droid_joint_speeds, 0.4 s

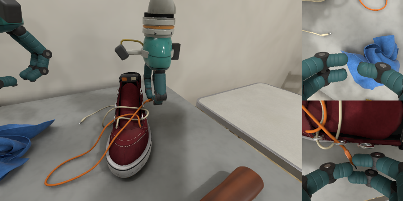R joints 85 44 -75 95 82 -82 70, 478 -88 894, 5 2 -100, 100 -2 5, 0, tips 0 -8 129, 12 8 132, -12 1 128. L joints 108 60 -101 102 101 -67 24, 479 172 962, 7 -1 -100, -81 59 -6, 12, tips 0 15 129, 12 -14 130, -12 -14 131. Torso joints 481. Base. Head -12 30. Camera 197 -19 1061, 85 -18 -50, -21 -98 0

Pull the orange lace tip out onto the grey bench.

[0.00, 0.08, 0.04, -0.09, 0.05, -0.01, -0.17, 1.00, 0.000, 0.000, 0.000, 0.000, 0.000, 0.000, 0.000, 0.000, 0.000, 0.00, 0.00, 0.00, 0.00, 0.00, 0.00, 0.00, 0.91, 0.000, 0.000, 0.000, 0.000, 0.000, 0.000, 0.000, 0.000, 0.000, 0.000, 0.000, 0.000, 0.000, 0.00, 0.00]
